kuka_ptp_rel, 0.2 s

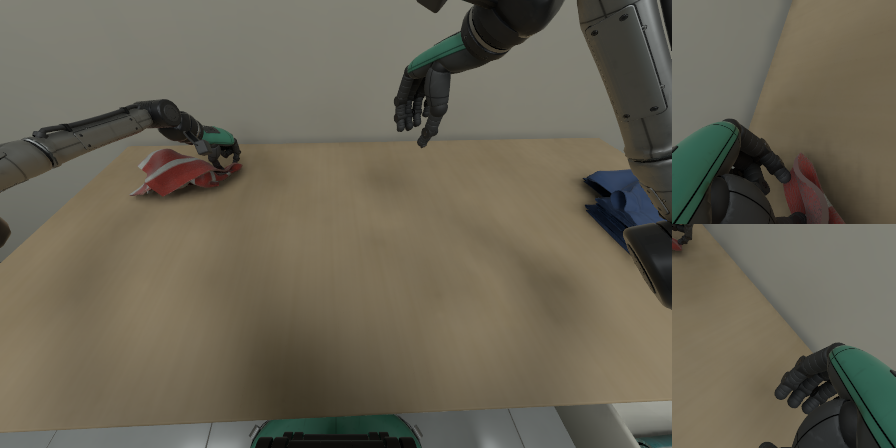R joints 82 37 -38 110 60 -101 31, 547 -127 1022, 0 1 -100, 94 34 0, 40, tips 15 19 124, 21 74 125, 4 74 125, -12 75 122, -27 77 109. L joints 101 40 -98 51 102 -41 -35, 753 316 818, 18 19 -97, -80 60 -3, 17, tips 14 -25 125, 15 -69 126, 7 -44 75, -10 -40 66, -21 -39 60. Torso joints 159. Base. Head 0 35. Camera 189 0 1196, 66 0 -75, 0 -100 0

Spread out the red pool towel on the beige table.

R: PTP_REL {A1 0.02, A2 -0.05, A3 -0.04, A4 -0.08, A5 -0.03, A6 0.01, A7 -0.03}
L: PTP_REL {A1 -0.18, A2 0.12, A3 0.00, A4 0.21, A5 -0.12, A6 0.19, A7 0.11}
L: GRIP(16.9)
